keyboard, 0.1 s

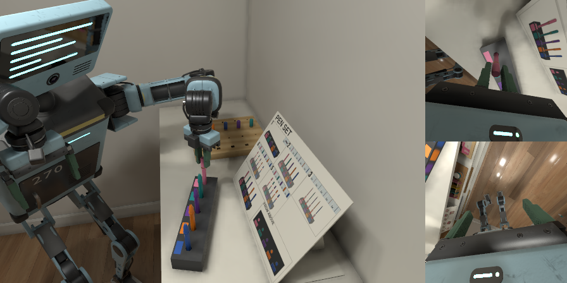R -386 425 487, 0 100 0, -62 0 -79, 110. L -52 550 735, 0 100 0, 74 1 -67, 23. Base. Camera 1489, -2 54 84, 100 4 0

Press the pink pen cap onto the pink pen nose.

L> z9
